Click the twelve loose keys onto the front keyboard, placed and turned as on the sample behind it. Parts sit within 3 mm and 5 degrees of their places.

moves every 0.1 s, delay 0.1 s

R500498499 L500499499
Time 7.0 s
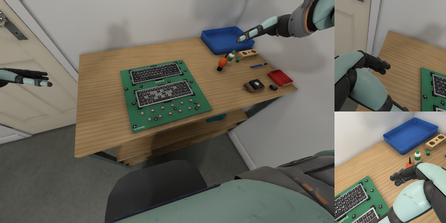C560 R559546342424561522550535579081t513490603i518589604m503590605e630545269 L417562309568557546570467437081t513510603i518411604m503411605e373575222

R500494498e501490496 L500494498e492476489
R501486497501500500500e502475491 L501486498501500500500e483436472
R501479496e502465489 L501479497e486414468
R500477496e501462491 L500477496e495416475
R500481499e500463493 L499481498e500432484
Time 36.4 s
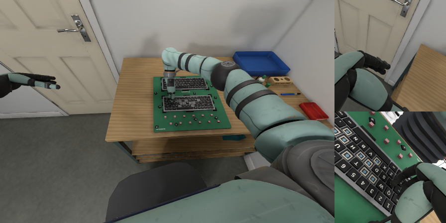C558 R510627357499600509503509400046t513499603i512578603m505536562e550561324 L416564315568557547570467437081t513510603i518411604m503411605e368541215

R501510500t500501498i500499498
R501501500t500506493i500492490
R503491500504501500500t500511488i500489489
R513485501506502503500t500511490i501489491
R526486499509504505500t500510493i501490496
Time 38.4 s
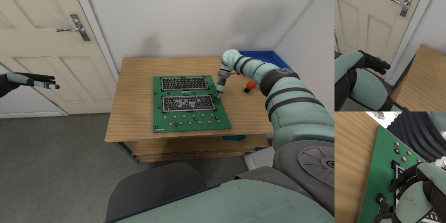C558 R576629360499600500464500407013t514521591i514557592m505536562e589561315 L416564314568557547571467437081t513510603i518411604m503411605e367540213

hold
R500499499
R501503499
R502506498500499500500e498509499
R501506497e497511499
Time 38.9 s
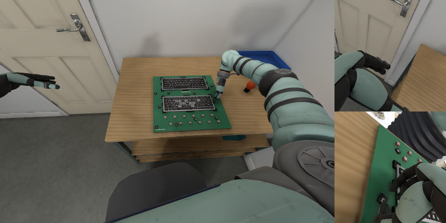C558 R576630360500600500464500407013t514521591i514558591m505536563e589562316 L416564314568557547571467437081t513510603i518411604m503411605e367540213

R500506498e495509499
hold
R500500498
Rt500503500i500498500
Rt500505500i500495500
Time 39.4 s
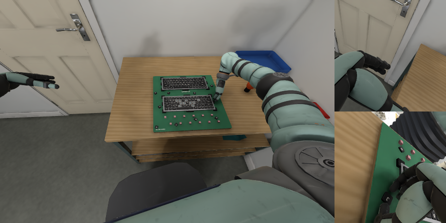C558 R576632360500600500465500406013t514521591i514557591m505536563e588565315 L416564314568557547571467437081t513510603i518411604m503411605e367540213

hold
Ri500495501
Ri501495501
Rt501501500i501495500
Rt501502500i501494500
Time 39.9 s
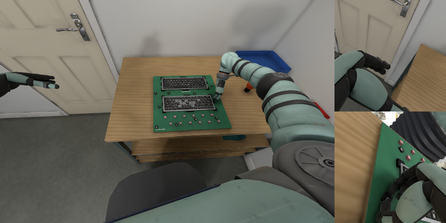C558 R576632360500600500465500406005t514526591i515551592m505536563e588565315 L416564314568557547571467437081t513510603i518411604m503411605e367540213

Rt500499499i500499499
Rt500502498i500497498m500500498
Rm500500497
Rt500504498i500496498
R500496499m500500497
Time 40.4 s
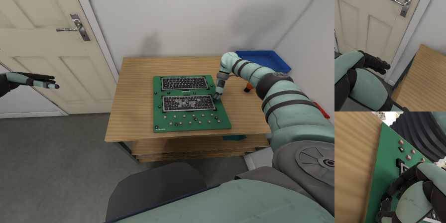C558 R576632360500600500465500406005t514526590i515550592m505536560e588565315 L416564314568557547571467437081t513510603i518411604m503411605e367540213

R500494499i501496498m500500497
R501492498
R501491498m500500497e503501498
R500491499
R500491499
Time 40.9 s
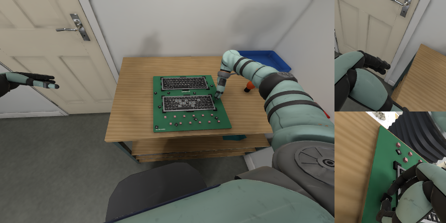C558 R577629359500600500465500406005t514526590i515550592m505537556e590564314 L416564314568557547571467437081t513510603i518411604m503411605e367540213

Rm500501498
hold
hold
hold
R500498498
R499498498
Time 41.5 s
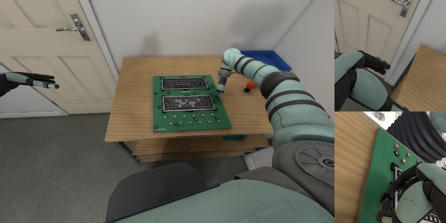C558 R576628359500600500465500406005t514526590i515550592m505538554e591563314 L416564314568557547571467437081t513510603i518411604m503411605e367540213

R499498499
hold
hold
hold
R489496494507497499500
R476494489514493498500
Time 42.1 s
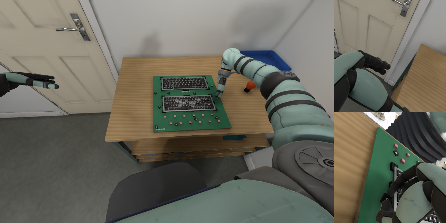C558 R576627359500600500465500406005t514526590i515550592m505538554e591563314 L416564314568557547571467437081t513510603i518411604m503411605e367540213

R466493485520490498500
R459493483523488499500
R455495484513487501500
R454499486498487501500
R456504489484488499500
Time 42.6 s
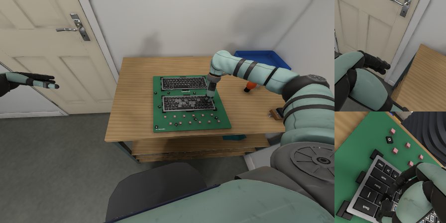C558 R557625354500595530483530406005t514526590i515550592m505538554e602560308 L416564314568557547571467437081t513510603i518411604m503411605e367540214

R461506491477489498500
R470504493482491498500
R480502494490494498500
R491503495495497499500
R499504497
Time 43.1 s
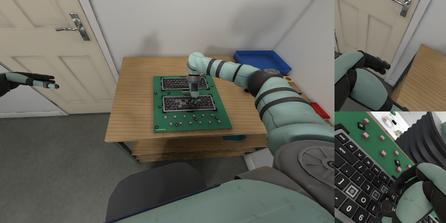C558 R538628348500600501502501400005t514526590i515550592m505538554e581564318 L416564314568557546571467437081t513510603i518411604m503411605e368540213

R501504499
R501503500t501503499i500497499
Rt500501500i500499500
R500500499t500499500i500501500
Ri500502500
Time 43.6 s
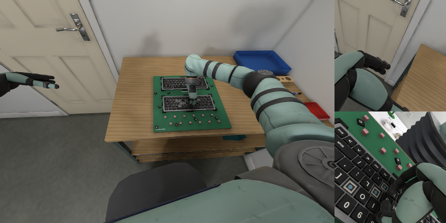C558 R538630348500600499503500400005t515526590i515550592m505538554e578566318 L416564314568557547571467437081t513510603i518411604m503411605e368540213

Rt500497500i500503500
R501499499t500497500i500503500
Rt499495500i499507500m500500501
Rt500497500i499508500m500499504
Ri499507500m500499506
